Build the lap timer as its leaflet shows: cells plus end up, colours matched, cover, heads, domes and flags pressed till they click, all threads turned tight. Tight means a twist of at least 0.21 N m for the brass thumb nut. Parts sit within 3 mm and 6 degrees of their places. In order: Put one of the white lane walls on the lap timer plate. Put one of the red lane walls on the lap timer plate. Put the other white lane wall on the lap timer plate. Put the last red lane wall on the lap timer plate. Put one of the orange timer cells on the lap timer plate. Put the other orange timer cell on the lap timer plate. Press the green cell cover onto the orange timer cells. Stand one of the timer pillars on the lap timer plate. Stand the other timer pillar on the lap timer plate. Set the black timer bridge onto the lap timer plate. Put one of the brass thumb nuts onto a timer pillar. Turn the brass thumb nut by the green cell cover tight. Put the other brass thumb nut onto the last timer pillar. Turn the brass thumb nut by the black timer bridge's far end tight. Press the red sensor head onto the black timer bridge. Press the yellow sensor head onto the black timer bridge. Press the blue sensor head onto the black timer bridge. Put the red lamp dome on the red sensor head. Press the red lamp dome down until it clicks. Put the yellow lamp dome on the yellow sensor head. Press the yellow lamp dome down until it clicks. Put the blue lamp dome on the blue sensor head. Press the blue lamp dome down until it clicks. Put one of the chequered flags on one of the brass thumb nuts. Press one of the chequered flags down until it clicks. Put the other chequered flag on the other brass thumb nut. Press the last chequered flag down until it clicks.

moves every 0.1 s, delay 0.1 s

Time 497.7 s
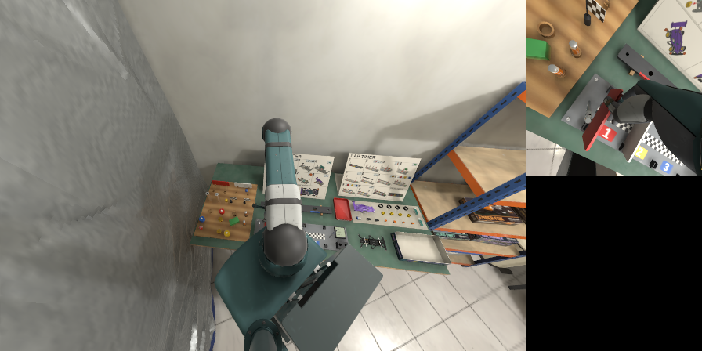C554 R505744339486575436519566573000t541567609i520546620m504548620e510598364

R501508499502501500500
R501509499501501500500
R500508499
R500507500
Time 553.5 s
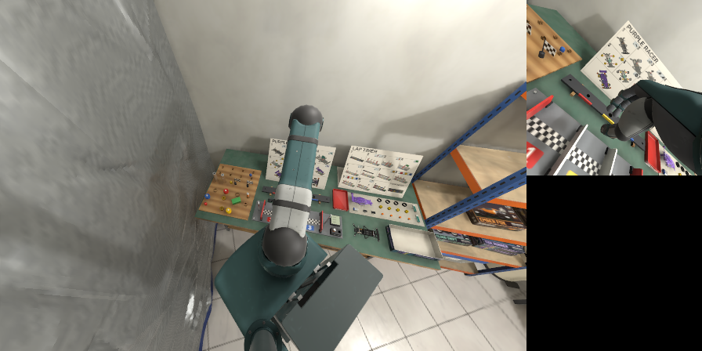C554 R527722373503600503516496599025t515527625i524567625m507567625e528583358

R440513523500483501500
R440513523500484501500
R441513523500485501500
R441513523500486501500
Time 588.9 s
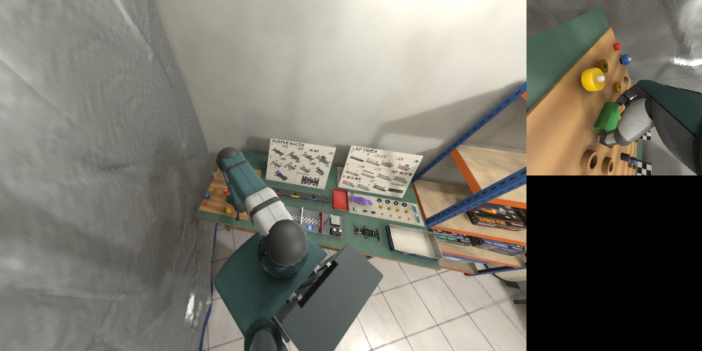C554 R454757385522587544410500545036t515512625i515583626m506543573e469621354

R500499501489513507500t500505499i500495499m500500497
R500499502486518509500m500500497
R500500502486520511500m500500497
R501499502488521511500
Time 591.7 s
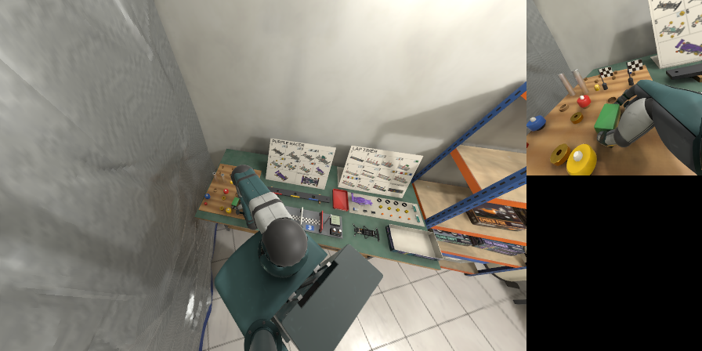C554 R455758383422554534540500592035t515513624i515582625m506543567e479646353

Rt501519498i501482498m500501498
Rt501518498m500500497
Rt501519497i501480497m500500497
hold
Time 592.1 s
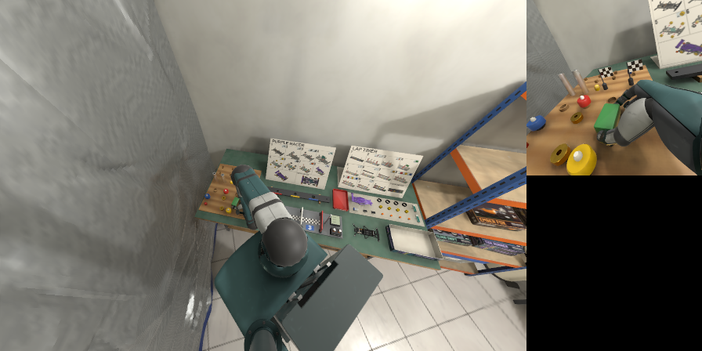C554 R455758383423554534540500592034t516514624i515581625m506544564e479646353

hold
R500492500
R500481500
R500465500
R501451500
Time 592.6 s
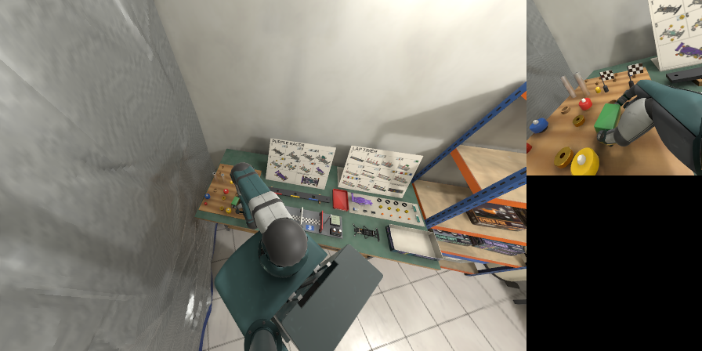C554 R455754382423554534540500592034t516514624i514581625m506544563e478642354

R504442499500501500500
R511439496500502500500
R527450489500505499500
R543464484500508499500t500519497i503481498
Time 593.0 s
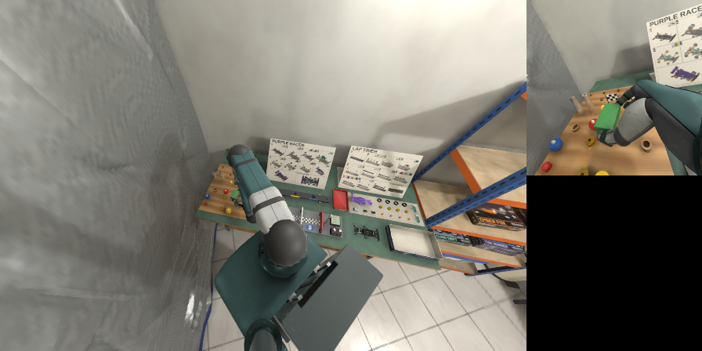C554 R458730382424554535541500591034t516514624i514581625m506544563e478619359

R554480481500511498500
R559492479500513498500
R561497478500515498500
R562498478500517497500
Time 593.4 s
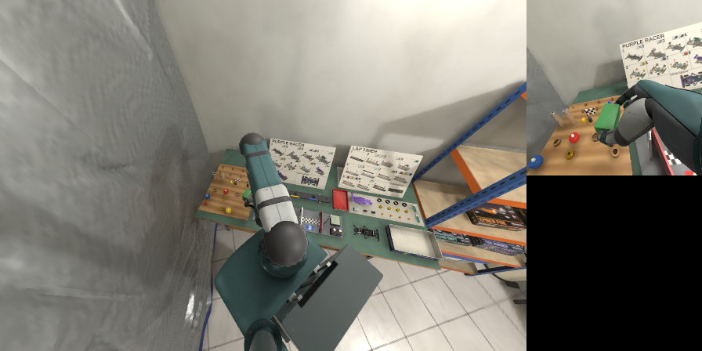C554 R480720374432557546555499583034t515514624i516581625m506544563e492613363

R562498478499518497500
R562498478499519498500
R561498478499521498500
R562498477498522497500
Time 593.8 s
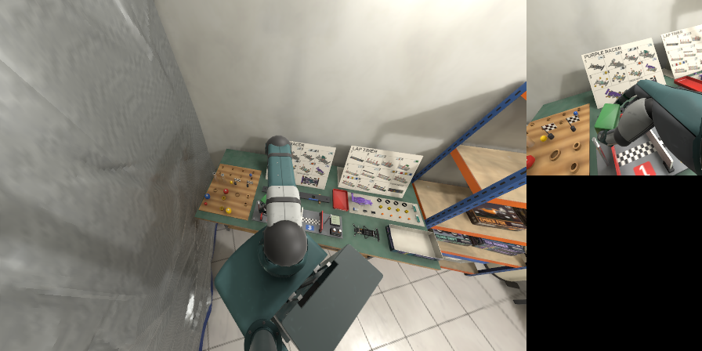C554 R510718364451561563578497563034t515514624i516581625m506544563e523620365

R562498478498522497500
R561498478498523498500
R561498478498523498500
R561498478498522498500
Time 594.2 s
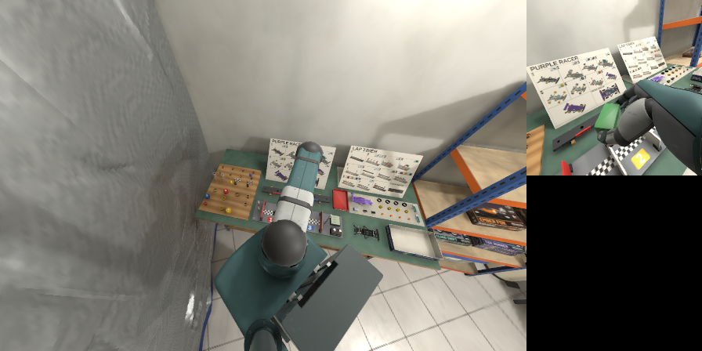C554 R534718356473563572592496538034t515514624i516581625m506544563e545621359

R562498479498522498500
R563498478497521498500
R562498478497519499500
R562498478497518499500
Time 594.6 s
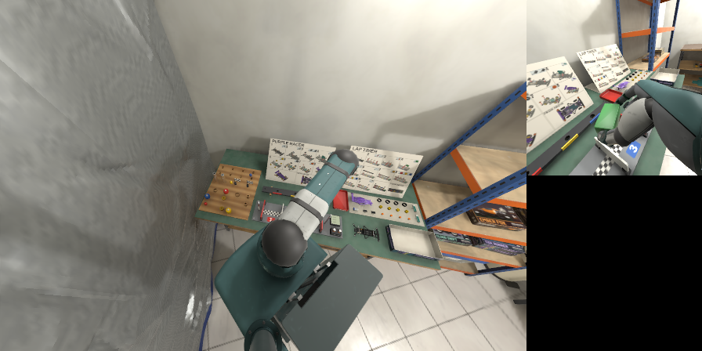C554 R561717348498566575600494507034t515514624i516581625m506544563e570615344

R563501478497517499500
R562506478497515499500
R556520480497512500500
R548534483497510500500
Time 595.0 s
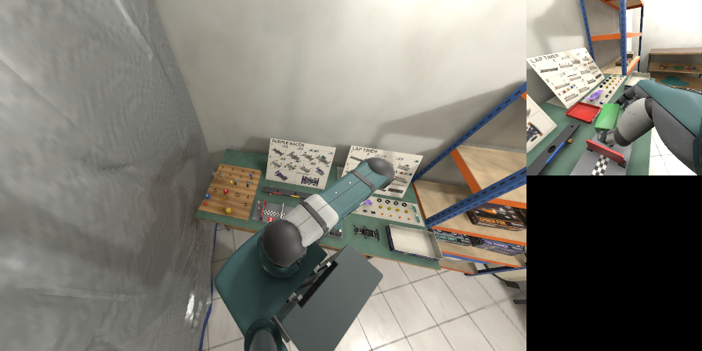C554 R588718339517569570598493483034t515514624i516581625m506544563e584606326

R533545487498506500500
R518550491498504500500
R508540494
R502524497
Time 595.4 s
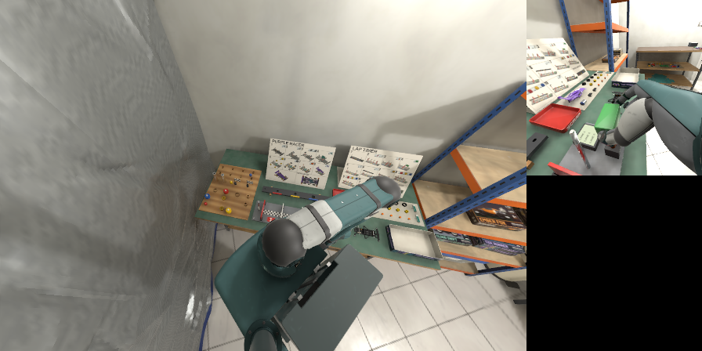C554 R603736334524571566596493473034t515514624i516581625m506544563e589619317

R500512498
hold
hold
hold
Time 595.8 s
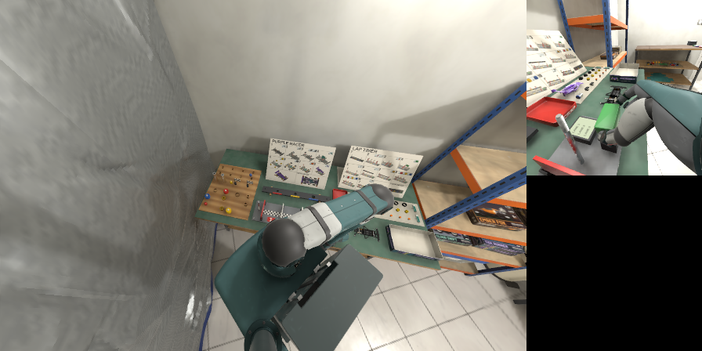C554 R604743333524571566596493473034t515514624i516581625m506544563e589626317

hold
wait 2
R501503499502502500500
R501508498503503501500t502519497
R500512499502502501500
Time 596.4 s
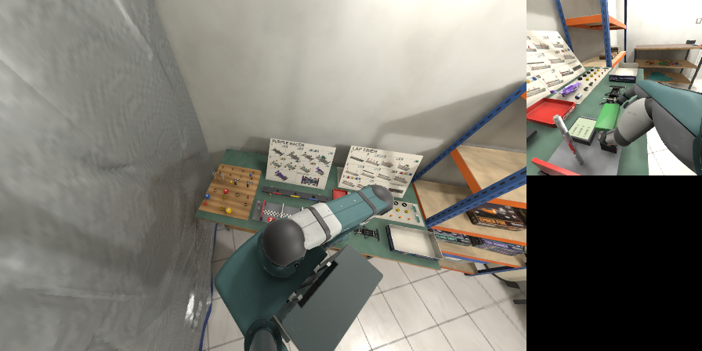C554 R604743333525570567595494471034t515514624i516581625m506544563e589627316

R500514500
R500514500
R500512499
R500510499
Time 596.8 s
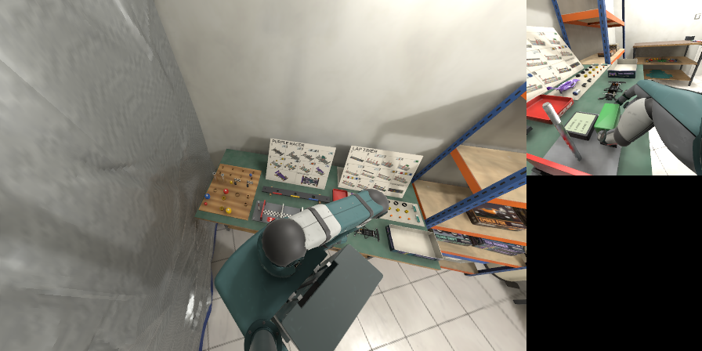C554 R604749333525570567595495470034t515514624i516581625m506544563e588632316

R500508500
R500507500
R500506500
R500502500t496519497
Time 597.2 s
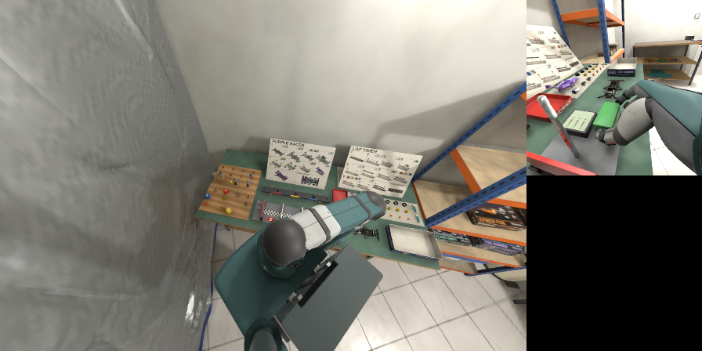C554 R604751333526569568595494470033t520515624i516582625m506544563e588635316

R500498500500500501500
hold
hold
hold
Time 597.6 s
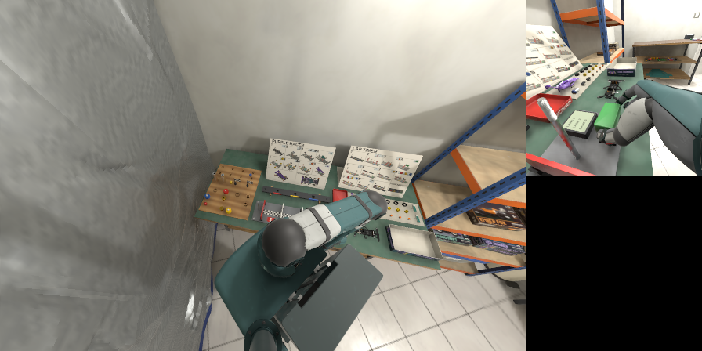C554 R604751333525569568595495469033t517515624i515582625m506544563e588634315

Rt499509499i501489499
Rt500499500i500499500
Rt500497500i500502500
Rt500496500i500503500
Rt499493500i500504500m500499503
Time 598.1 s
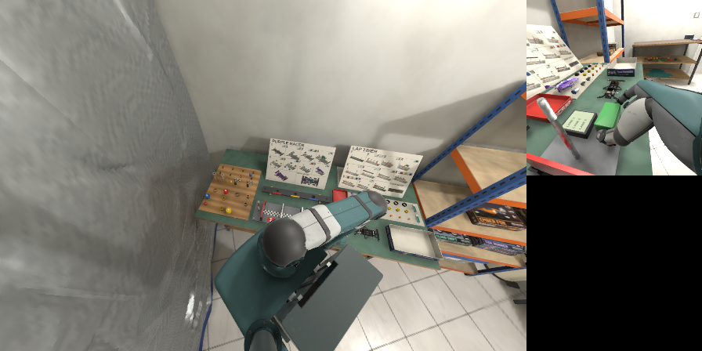C554 R604751333525569567595495469036t517514624i515585625m506544563e588634315

Rm500500506
R500499500t499496500i500501500m500499507
Rt499499500i500498500m500500506
R500496500m500500505
